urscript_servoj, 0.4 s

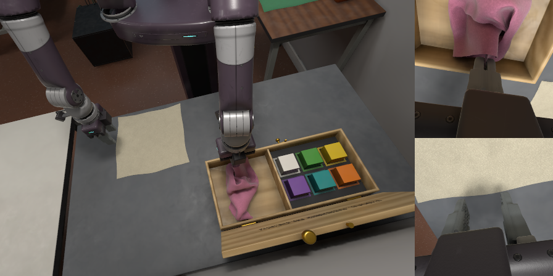R joints 2 37 34 90 0 21 -110, 442 -200 871, -1 0 -100, 95 31 -1, 44. L joints 7 44 28 77 0 31 13, 500 241 879, 0 0 -100, 33 -94 0, 2. Torso joints 766. Base. Camera 735 248 1475, -45 -15 -88, -13 99 -10
servoj([0.0300, 0.6379, 0.5882, 1.5637, 0.0018, 0.3582, -1.9184]) # right
rq_move(136) # right
servoj([0.1158, 0.7718, 0.4916, 1.3379, -0.0064, 0.5407, 0.2285]) # left
rq_move(249) # left
set_torso([0.766])
set_base([0.000, 0.000, 0.0000])

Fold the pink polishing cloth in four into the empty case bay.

servoj([0.0300, 0.6375, 0.5886, 1.5641, 0.0018, 0.3568, -1.9184]) # right
servoj([0.0999, 0.5682, 0.4588, 1.4481, -0.0239, 0.6412, 0.2580]) # left
rq_move(245) # left
set_base([0.000, 0.000, 0.0001])
